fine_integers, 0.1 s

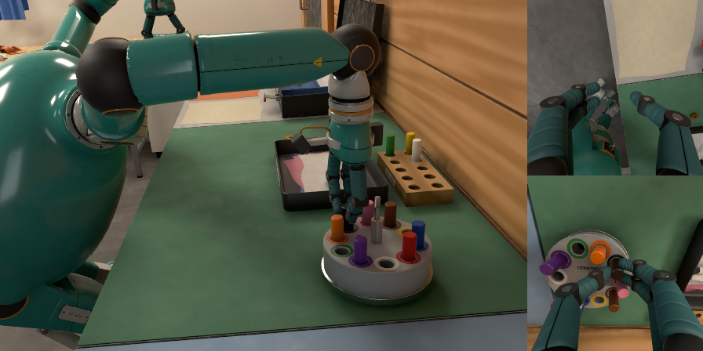R 292 -651 86, 2 4 -100, 42 90 4, 7, tips 0 -12 145, 12 13 146, -12 12 146. L 426 245 232, 1 0 -100, 71 -71 0, 42, tips 0 30 146, 12 -29 147, -12 -29 146. Base. Camera -164 -1115 433, 51 76 -40, 81 -58 -7
29169,-65083,8592,6819,30573,666,730,0,-1212,14512,1151,1297,14595,-1151,1159,14607,42612,24459,23242,-29011,-12043,-149,4189,0,3001,14553,1152,-2898,14670,-1151,-2898,14646,0,0,0

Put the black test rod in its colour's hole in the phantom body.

29170,-65083,8292,6815,30569,663,0,0,-166,14079,1151,255,14204,-1152,276,14274,42610,24462,23240,-29011,-12043,-148,4200,0,3016,14552,1151,-2932,14666,-1151,-2902,14642,4,7,-1
